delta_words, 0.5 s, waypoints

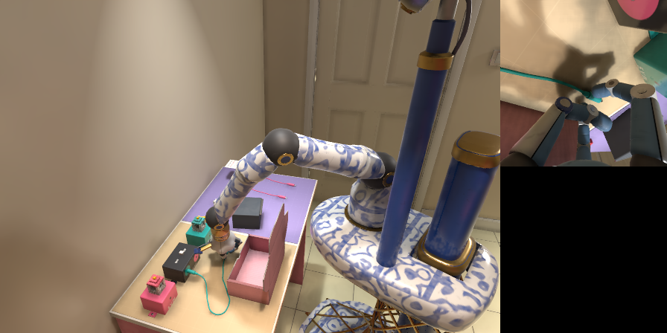R -126 883 856, 1 95 31, 4 -31 95, 31, tips 0 29 102, 18 11 132, -18 11 132. Base. Camera 892, -2 51 86, 100 4 0

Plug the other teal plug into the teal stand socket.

R down 10 near 1 tipaway 0 open 1t500500500i500500500m500500500 B500500500
